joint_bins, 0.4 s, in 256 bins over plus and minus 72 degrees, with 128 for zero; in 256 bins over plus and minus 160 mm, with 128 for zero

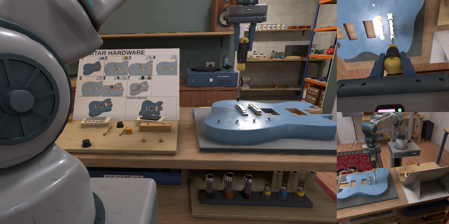R joints 25 49 -25 46 20 88 139, 602 -349 1127, 0 0 -100, 2 100 0, 31. Torso joints 546. Camera -96 -152 1134, 95 7 -31, 7 -100 -2

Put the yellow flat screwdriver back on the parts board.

117 113 129 150 118 118 108 50 128
